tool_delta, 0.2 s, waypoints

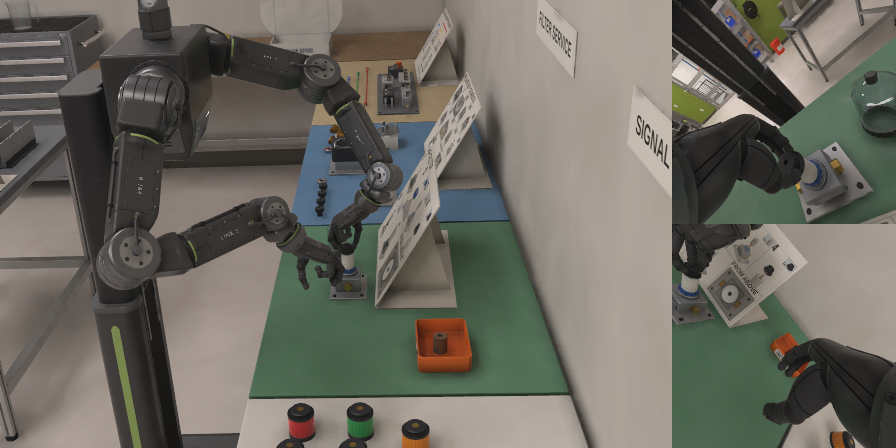R -74 821 1478, 0 100 0, 97 0 24, 44, tips 13 11 104, 20 68 105, 5 68 105, -9 34 56, -18 33 50. L -18 884 1767, 0 100 -1, 100 0 7, 20, tips 13 -22 104, 20 -54 105, 5 -55 105, -9 -36 47, -18 -35 43. Base. Camera 1002, -2 42 91, 100 5 0

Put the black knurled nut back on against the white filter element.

R500500500500500500499t500499500i500500500l499500499 L500501502501501567485t500486496i499505499m500506498r500500500l500500500 B500500500
